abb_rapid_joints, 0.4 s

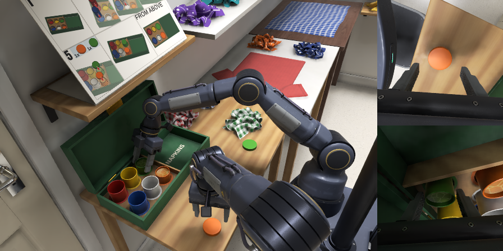R joints -23 59 -8 52 13 61 -63, 635 63 62, 11 46 -88, -97 24 0, 58. L joints 7 8 33 123 -26 61 -34, 318 142 72, 0 0 -100, 97 26 0, 75. Torso joints 331. Base. Camera 94 556 802, 42 -65 -64, -87 -49 -8
T_ROB_R: MoveAbsJ [-23.3,59.1,-8.3,51.9,13.4,61.1,-63.4], vmax, fine, tool0;
T_ROB_R: g_MoveTo 58.0;
T_ROB_L: MoveAbsJ [6.6,8.3,32.9,123.4,-25.9,61.5,-33.6], vmax, fine, tool0;
T_ROB_L: g_MoveTo 74.6;
Set_torso [331.2];
Set_base [0.0,0.0,0.0];

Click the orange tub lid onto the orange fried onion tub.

T_ROB_R: MoveAbsJ [-24.0,55.3,-8.6,51.4,12.5,65.5,-62.0], vmax, fine, tool0;
Set_base [-0.2,-0.1,0.0];
